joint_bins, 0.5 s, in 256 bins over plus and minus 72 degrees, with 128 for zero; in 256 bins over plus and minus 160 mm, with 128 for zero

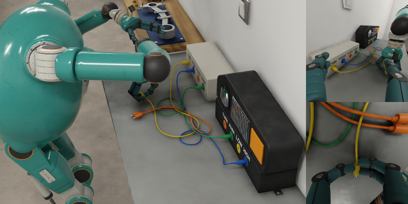R joints 103 42 -89 116 87 -67 -113, 357 2 13, -7 13 -99, -88 -48 0, 5, tips 0 -12 129, 12 9 130, -12 11 130. L joints 6 45 18 140 -97 48 -113, 412 195 177, 64 -74 -22, -76 -65 -2, 126, tips 0 75 145, 12 -74 147, -12 -74 147. Torso joints 437. Base. Camera 249 -1658 1097, 7 83 -55, 99 -11 -4

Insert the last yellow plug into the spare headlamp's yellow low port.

134 153 133 143 129 127 140 0 128 129 128 128 128 128 128 127 127 128 128 129 128 128 128 129 255 128 128 128 128 128 128 128 128 128 127 128 128 128
